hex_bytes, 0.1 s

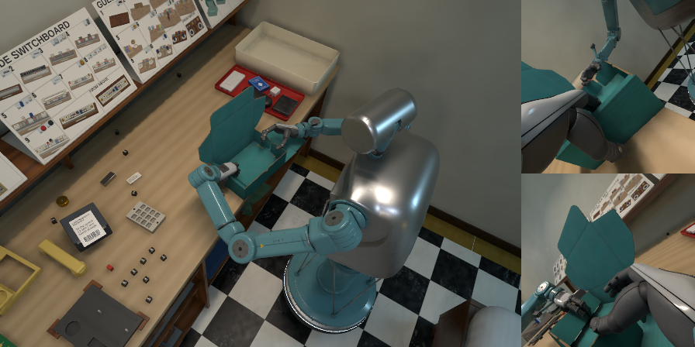R 135 1133 963, -53 8 -85, -85 -11 52, 50, tips 15 14 124, 21 79 126, 4 79 125. L -27 1187 808, 6 98 20, -63 19 -75, 55, tips 15 -13 125, 21 -81 125, 4 -84 125. Base. Camera 2017, 7 81 58, 100 -8 0

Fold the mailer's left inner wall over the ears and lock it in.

80080080080080080055E8008008008008008008008008007F27FF81C6EA86B81B8158007E680B80080C800800818800800800800
